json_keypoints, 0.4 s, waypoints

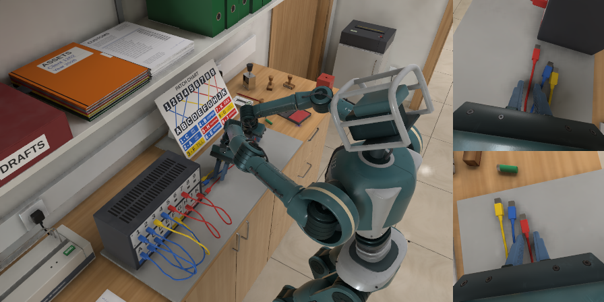R 609 -170 31, 9 -41 -91, -98 -22 1, 20. L 557 121 34, -13 54 -83, 97 23 -1, 20. Base. Camera -232 903 1150, 52 -54 -66, -73 -69 0
{"right": {"points": [598.8, -120.3, 139.6, 628.8, -165.2, 30.5, 589.3, -174.1, 30.9]}, "left": {"points": [572.5, 56.7, 133.9, 576.5, 125.8, 33.8, 537.1, 116.5, 34.0]}, "base": [0.0, 0.0, 0.000]}

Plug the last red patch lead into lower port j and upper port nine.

{"right": {"points": [599.3, -118.1, 138.0, 629.5, -166.4, 30.4, 590.0, -175.4, 31.0]}, "left": {"points": [572.8, 59.7, 131.5, 576.2, 131.2, 33.1, 536.8, 122.0, 33.3]}, "base": [-0.4, 0.4, 0.000]}
